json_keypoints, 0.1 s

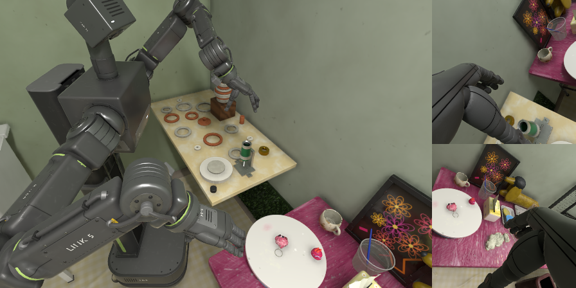R 384 -446 1146, 0 1 -100, 100 0 0, 81, tips 13 -10 103, 18 89 104, 3 90 105, -11 90 102, -24 88 86. L 474 -4 1178, 0 1 -100, -100 0 0, 81, tips 13 10 103, 18 -89 104, 3 -90 105, -11 -90 102, -24 -88 86. Base. Camera 381 -656 1574, 1 76 -65, 100 0 2
{"right": {"points": [383.7, -447.0, 1265.9, 333.3, -446.3, 1145.9, 433.9, -446.3, 1145.8], "thumb": [12.5, -10.4, 103.3], "index": [17.7, 89.0, 104.3], "middle": [3.3, 89.6, 105.3], "ring": [-10.5, 89.9, 102.2], "little": [-23.7, 87.8, 85.8]}, "left": {"points": [474.2, -5.0, 1298.3, 423.7, -4.3, 1178.4, 524.3, -4.2, 1178.2], "thumb": [12.7, 10.3, 103.3], "index": [17.7, -89.0, 104.2], "middle": [3.3, -89.5, 105.2], "ring": [-10.5, -90.1, 102.1], "little": [-23.7, -87.9, 85.7]}, "base": [0.0, 0.0, 0.000]}

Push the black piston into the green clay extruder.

{"right": {"points": [384.3, -443.7, 1266.8, 333.7, -443.6, 1146.9, 434.3, -443.5, 1146.6]}, "left": {"points": [474.7, -1.5, 1298.1, 424.1, -1.4, 1178.2, 524.7, -1.3, 1178.0]}, "base": [1.6, -21.0, -0.043]}
